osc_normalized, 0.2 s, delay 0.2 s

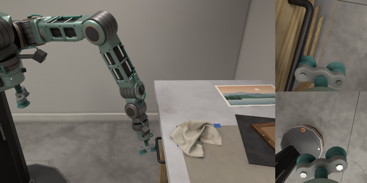R 459 19 1086, -1 15 -99, 91 -40 -7, 40. L 590 400 734, 40 0 -92, -65 -70 -28, 40. Camera 1083 -172 1426, -61 63 -48, 72 70 0

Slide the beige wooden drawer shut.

[0.000, 0.000, 0.000, 0.000, 0.000, 0.000, -1.00, 0.027, 0.022, 0.000, 0.000, 0.000, 0.000, -1.00]
